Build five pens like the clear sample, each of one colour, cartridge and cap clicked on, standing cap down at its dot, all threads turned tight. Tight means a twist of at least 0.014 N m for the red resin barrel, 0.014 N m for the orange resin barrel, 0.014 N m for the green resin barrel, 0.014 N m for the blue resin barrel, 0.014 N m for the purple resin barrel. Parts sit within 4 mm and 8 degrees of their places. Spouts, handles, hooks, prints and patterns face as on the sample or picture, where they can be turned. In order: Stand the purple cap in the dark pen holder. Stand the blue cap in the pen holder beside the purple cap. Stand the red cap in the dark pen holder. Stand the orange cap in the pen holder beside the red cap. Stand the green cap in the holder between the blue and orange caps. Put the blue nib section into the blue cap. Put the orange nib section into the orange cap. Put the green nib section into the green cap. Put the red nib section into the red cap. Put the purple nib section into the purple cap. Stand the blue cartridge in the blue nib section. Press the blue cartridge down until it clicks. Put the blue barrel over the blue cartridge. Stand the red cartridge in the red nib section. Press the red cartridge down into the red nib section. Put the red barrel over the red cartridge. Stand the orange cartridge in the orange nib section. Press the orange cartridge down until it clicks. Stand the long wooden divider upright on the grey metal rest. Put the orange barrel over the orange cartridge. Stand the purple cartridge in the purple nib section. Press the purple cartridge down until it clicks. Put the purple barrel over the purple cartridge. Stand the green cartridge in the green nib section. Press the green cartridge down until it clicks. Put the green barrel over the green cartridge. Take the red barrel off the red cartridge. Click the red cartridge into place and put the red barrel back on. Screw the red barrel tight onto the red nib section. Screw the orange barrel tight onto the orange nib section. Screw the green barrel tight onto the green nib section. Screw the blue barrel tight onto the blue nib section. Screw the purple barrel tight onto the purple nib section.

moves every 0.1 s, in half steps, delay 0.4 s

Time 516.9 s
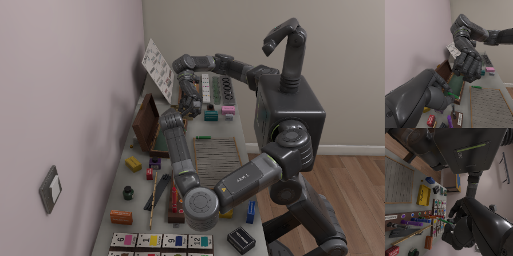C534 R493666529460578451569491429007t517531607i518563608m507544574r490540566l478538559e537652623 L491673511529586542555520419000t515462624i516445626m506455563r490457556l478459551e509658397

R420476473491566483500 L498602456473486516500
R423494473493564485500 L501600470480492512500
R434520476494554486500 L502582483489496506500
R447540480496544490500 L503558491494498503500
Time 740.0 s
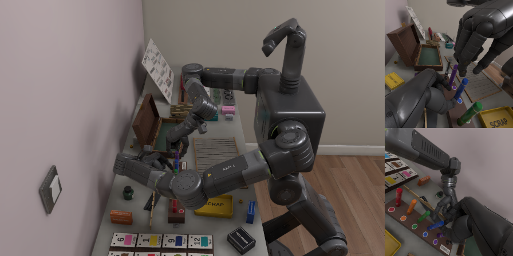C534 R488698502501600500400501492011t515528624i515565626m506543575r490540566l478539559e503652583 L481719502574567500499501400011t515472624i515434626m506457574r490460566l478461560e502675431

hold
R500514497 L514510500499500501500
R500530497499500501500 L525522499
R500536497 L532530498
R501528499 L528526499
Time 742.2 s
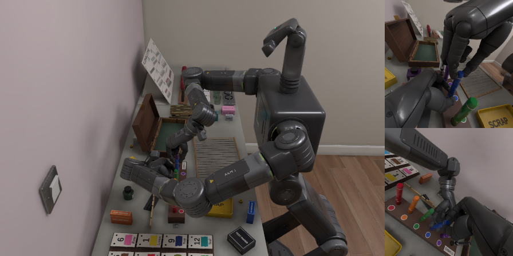C534 R487705502500600500400500492003t515533624i516558625m506544572r490540564l479539557e504657583 L487725502574567499499500400003t515467624i516441626m507456571r490460563l479461557e504679427

Rt501507498i501493498m500500501r500500501l500500501 Lm500500497r500499497l500499498
Rt500499500i500501500m500500503r500500503l501500502 Lm500500497l500499498
Rt499495500i500505500m500500505r500500504l501500503 Lm500500497r500499498l500499498
Rt497496500i503504500r500500503l501500503 Lr500499498l500499498
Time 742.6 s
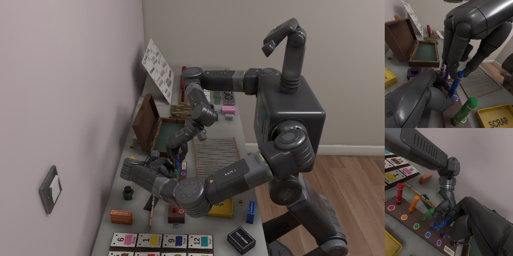C534 R487705502500600500400500492003t515533624i516558625m506544568r491540561l479539554e504657583 L487725502574567499499500400003t515466624i516441626m507456567r490460560l479460554e504679427

Rt492499500i507501500m500500503r500500503
Rt489503500i510497500l500500502 Lm500499499r500499499l500499499
Rt490506500i510494500m500501502r500500502l500500502
Rt496507500i505494500
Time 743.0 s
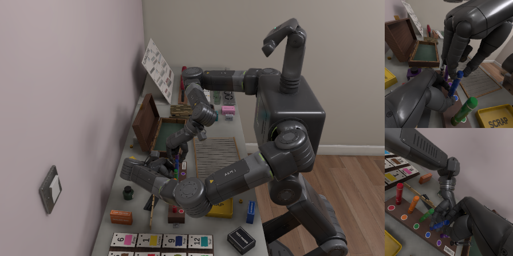C534 R487705502500600500400500492008t515530624i516561625m507544572r491540564l480539557e504657583 L487725502574567499499500400002t515466624i516441626m507456564r490459557l478459552e504679427

Rt502508500i499492499m500501502r500500501 Lr499498499
Rt507509499i495491498r500500501l500500501
Rt508506500i495493498
Rt507504499r500500501
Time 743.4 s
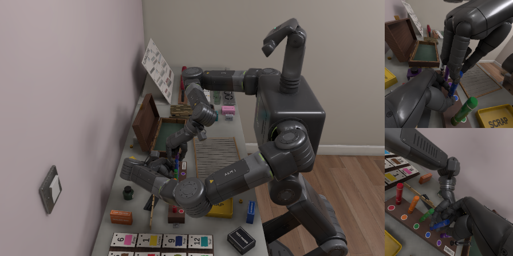C534 R487705502500600500400500492002t503534624i528557626m507544575r491540567l480539560e504657583 L487725501574567499499500400003t515466624i516441626m507455563r490458556l478458551e504679427

Rt507504499m500500501
Rt508505498i497495497
Ri496495497
Rt508506498i495494497
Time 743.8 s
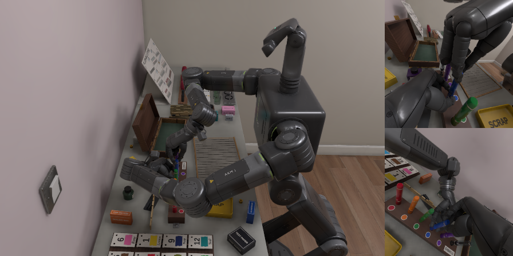C534 R487705502500600500400500492000t507537625i524554626m507545576r491540568l479539560e504657583 L487725502574567499499500400003t515466624i516441626m507455563r490457556l478458551e504679427

Rt508507497i496493497r500500501l500500501
Rt508508497i497493497
Lt502491497
Rt503501500i498500500
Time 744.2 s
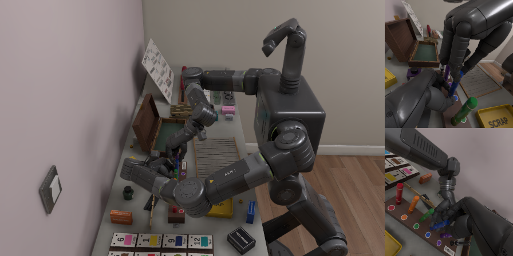C534 R487705502500600500400500492002t510534625i521557626m507545577r491540568l479539560e504657583 L487725502574567499499500400003t515466624i516441626m507455563r490457556l478458551e504679427

Rt501498500i499502500
Rt500496500i499504500
Rt498496499i500503499
Rt494498500i505501500
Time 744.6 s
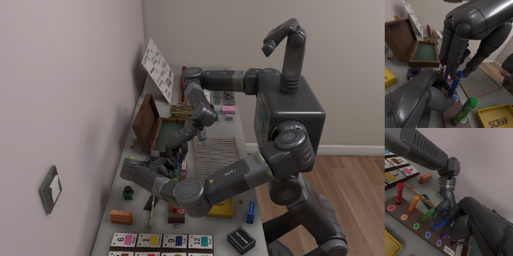C534 R487705502500600500400500492004t517533624i516559626m507545577r491540569l479539561e504657583 L487725502574567499499500400003t516466624i516441626m507455563r490457556l478458551e504679427

Rt489502500i509498500
Rt488506500i511495500
Rt492507500i507494500
Rt499508499i502493499
